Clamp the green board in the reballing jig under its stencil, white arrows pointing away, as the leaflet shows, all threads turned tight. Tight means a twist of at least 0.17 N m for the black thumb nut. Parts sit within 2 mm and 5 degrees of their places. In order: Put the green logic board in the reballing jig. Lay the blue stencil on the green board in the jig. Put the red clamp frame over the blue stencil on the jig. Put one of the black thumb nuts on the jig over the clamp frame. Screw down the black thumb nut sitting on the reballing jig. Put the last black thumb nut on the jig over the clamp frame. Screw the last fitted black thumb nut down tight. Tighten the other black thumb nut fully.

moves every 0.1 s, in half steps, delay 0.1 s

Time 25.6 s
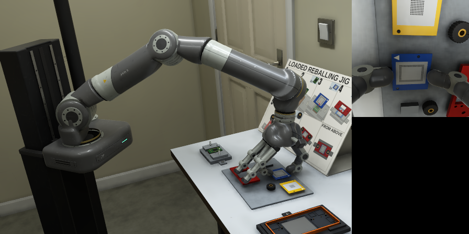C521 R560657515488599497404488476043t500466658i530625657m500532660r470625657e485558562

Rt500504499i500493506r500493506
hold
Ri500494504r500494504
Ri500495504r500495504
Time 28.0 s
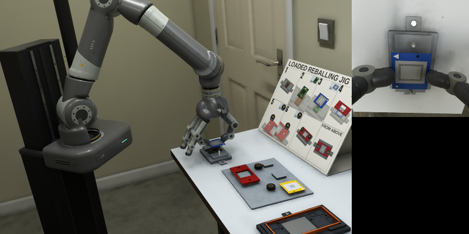C521 R516647564499600499404499472040t500468657i530609668m500531660r470609668e441517585

hold
hold
hold
R500510500
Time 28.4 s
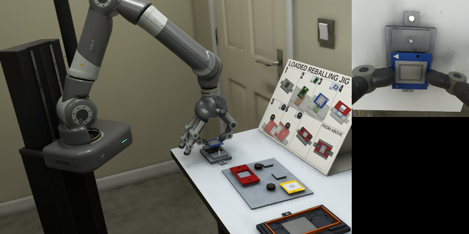C521 R515647565499600499404499472040t500468657i530609668m500531660r470609668e440517585

R501520502
R501524502
R500524500
R500520500
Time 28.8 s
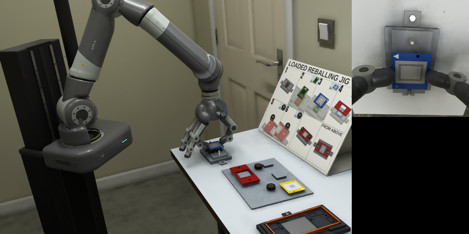C521 R515650565498600499404498472040t500468657i530609668m500531660r470609668e443518586

R500516500
R498510501
hold
hold
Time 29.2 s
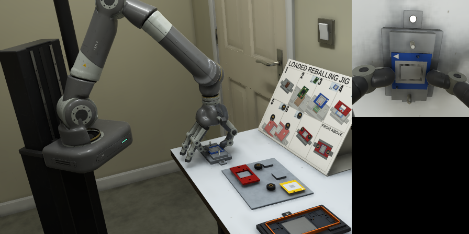C521 R515654565498600499404498472040t500468657i530609668m500531660r470609668e445520586

Rt500502500i500501499m500496499r500501499
Rt500499501i500507495m500500501r500507495
Rt500496502i500513491m500504503r500513491
Rt500494503i500514490m500505503r500514490
Rt500493503m500506503
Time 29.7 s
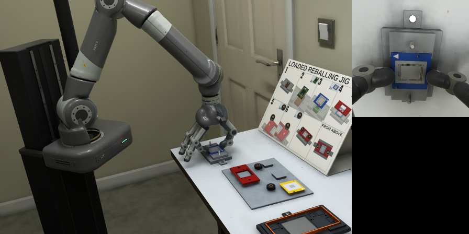C521 R515654565499600499404498472041t500467658i530615664m500532660r470615664e445520586

R502502499t500493503m500503501
Rt500497501
hold
hold
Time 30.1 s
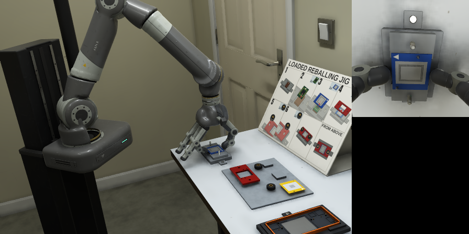C521 R515654565499600499404498472053t500461661i530624657m500537663r470624657e445520586

hold
R500496500
R500490500
R501480497
R502470490
R510470475
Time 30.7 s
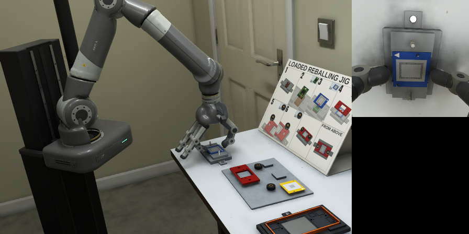C521 R515652565499600499404499472053t500461661i530624657m500537663r470624657e444519586

R519478454500502500500
R531490428
R539498404500502500500
R544500388502504499500
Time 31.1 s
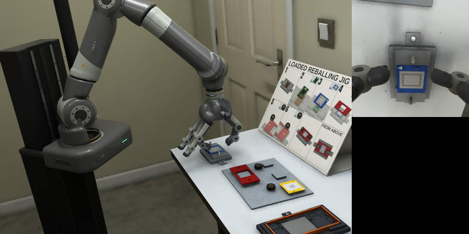C521 R519647555499600499404499473053t500461661i530624657m500537663r470624657e445519583

R546500383501504497500
R542502393
R536502408499502498500
R528500432
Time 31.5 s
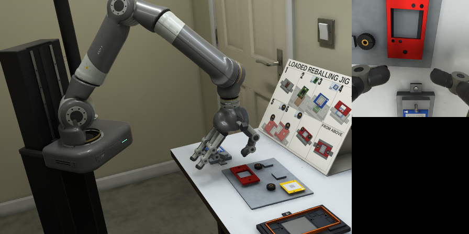C521 R529647531499600500403499475053t500461661i530624657m500537663r470624657e458526574

R518500455
R509500478
R503500492
hold
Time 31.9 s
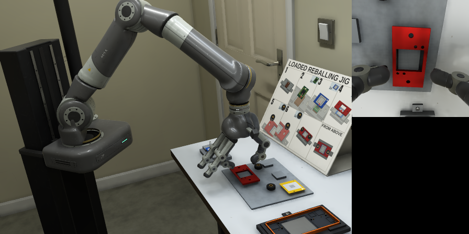C521 R533647520499600500403499475053t500461661i530624657m500537663r470624657e463530569

hold
hold
R502512499500502500500
R502522499
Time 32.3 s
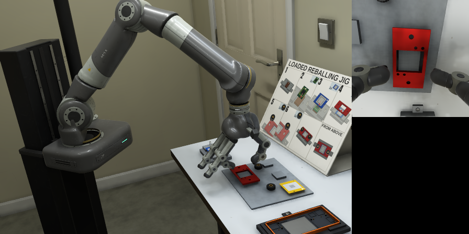C521 R534648519500600500403500476053t500461661i530624657m500537663r470624657e463530569

R500528500
R498526501
R500522500
R502518499
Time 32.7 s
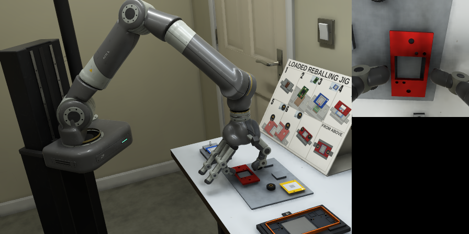C521 R534653519499600500403499476053t500461661i530624657m500537663r470624657e465532569

R500510500
hold
hold
Rt500504497m500496497
Rt500504498m500496499
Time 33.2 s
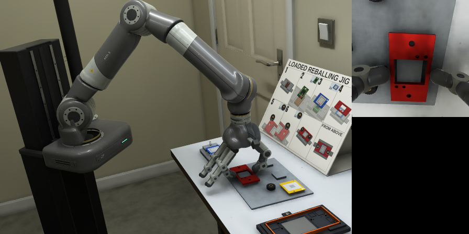C521 R534655519500600500403500476053t500461661i530624657m500537663r470624657e466533569

Rt500503498m500497498
Rt500502499i500499501m500496499r500499501
Ri500497502r500497502
Rt500502500i500496503r500496503
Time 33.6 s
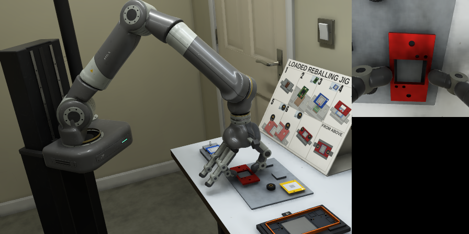C521 R534655519500600500403500476046t500464658i530624658m500533661r470624658e466533569

Rt500504499i500496503m500496498r500496503
Rt500505498i500493505m500495498r500493505
R500498500i500493506m500494497r500493506
R500492500i500492506m500493497r500492506
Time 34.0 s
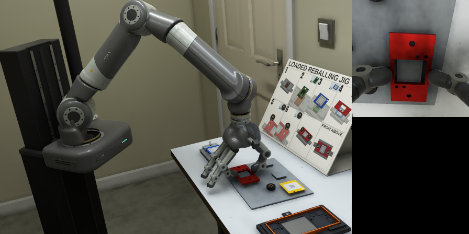C521 R534655519500600500403500476046t500464659i530618663m500534661r470618663e466533569

R501482502t500506498i500492505m500492497r500492505
R496468506t500506497i500494504m500491496r500494504
R493458517t500507497i500493504m500490496r500493504
R483460538i500492505m500489496r500492505
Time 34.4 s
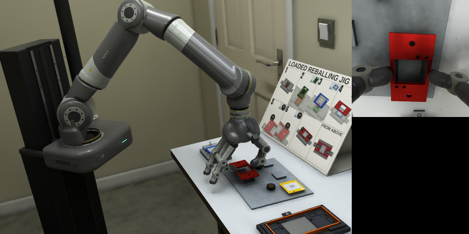C521 R533650520500600500403500476046t500464659i530609669m500534661r470609669e464531569

R474470560500498500500i500492505r500492505
R465482585i500492504r500492504
R458494602500496500500i500494503r500494503
R454498613
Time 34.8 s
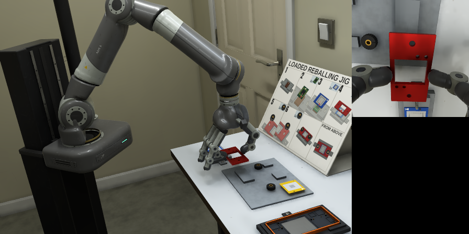C521 R528645533500600500403500475046t500464659i530601673m500534661r470601673e455524575

R453498611501496502500i500496502m500490496r500496502
R458500598
R468500579501498502500
R479500556
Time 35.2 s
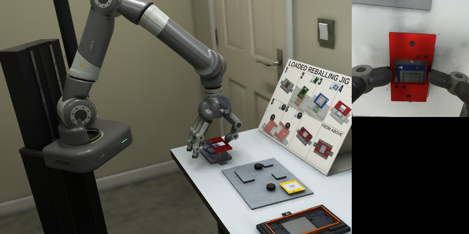C521 R517645558500600500404500473046t500464659i530596676m500534661r470596676e442518582

R488500533
R494500514
hold
hold
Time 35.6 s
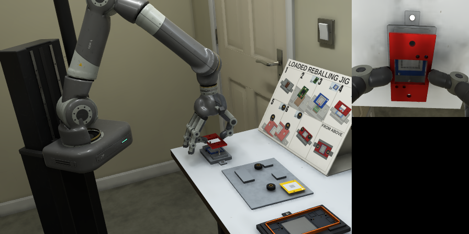C521 R515645565500600500404500472046t500464659i530595676m500534661r470595676e438516584

hold
R500514500500498500500
R500526500501498502500
R500528500
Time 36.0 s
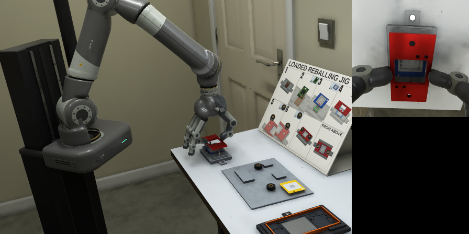C521 R515647565500600500404500472046t500464659i530595676m500534661r470595676e439517584

R501524497
R499520498
R500514500
R500508500
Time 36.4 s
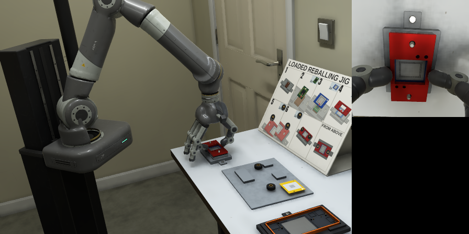C521 R515652565499600500404499471046t500464659i530595676m500534661r470595676e443519585

hold
hold
Rt500504498m500495498
Rt500499500m500499500
Rt500498503m500501501
Rt500498504m500502502
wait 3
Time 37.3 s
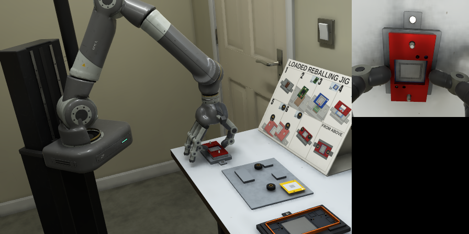C521 R515653565499600500404499471051t500462662i530595676m500536662r470595676e444519586

Rt500500499
R500496500
R500492500t500501498
R502484499498496501500i500502499m500501501r500502499
R504474496500490500500t500500499i500515492r500515492
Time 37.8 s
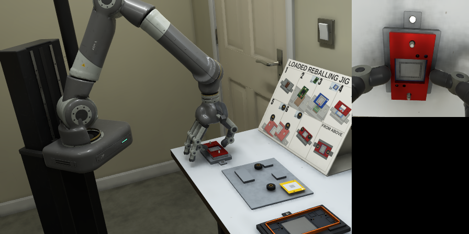C521 R515651565499600500404499471050t500462661i530595676m500536662r470595676e443519585

R512476487500468500500t500499500i500519489r500519489
R523484475500438500500i500519488r500519488
R536494461500420500500i500516489r500516489
R544500453500414500500i500512491r500512491
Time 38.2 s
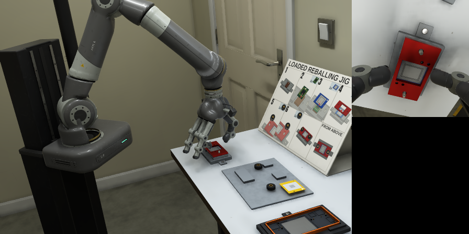C521 R519647561499600500419499441051t500462661i530614666m500537663r470614666e443518583

R547500447501410497500
R551500445502410499500i500504497r500504497
R552500444500410500500
R552502442499410498500
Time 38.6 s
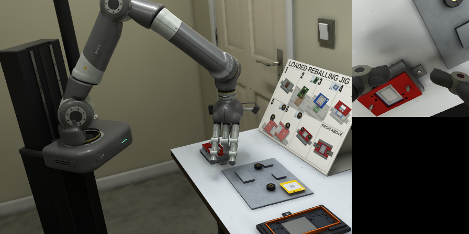C521 R530647549499600499475499403052t500462661i530624658m500537663r470624658e451522575

R550502443502410499500i500502498r500502498
R550502443502410499500
R548502449502408499500
R541500457501406497500
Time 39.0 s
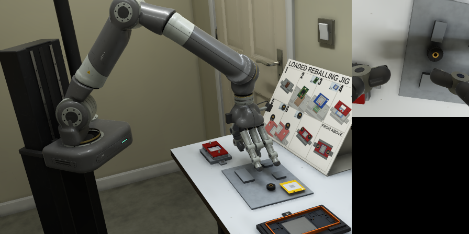C521 R541648537499600500543500410052t500462661i530623659m500537663r470623659e459527564

R530500467499426498500
R518500478499452498500
R509500491500476500500
hold
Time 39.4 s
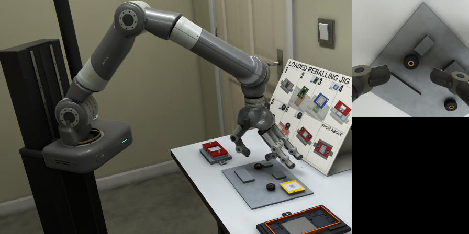C521 R547648530500600500581500441052t500462661i530623659m500537663r470623659e463532556

R500500500
R500500500
Rt500502497i500502498m500496497r500502498
R500508500t500512497m500488497
R500518500m500488498
